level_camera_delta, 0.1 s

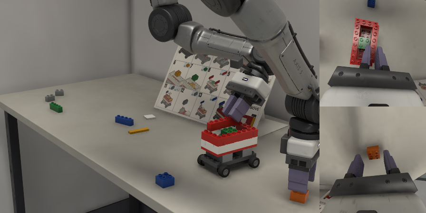R 306 443 914, 0 100 0, -51 0 -86, 52. L 184 359 1118, -55 76 -36, -55 0 84, 14. Base. Camera 488, 0 29 96, 100 0 0

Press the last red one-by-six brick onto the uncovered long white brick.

R500500500 L499502499500500500486 B500500500
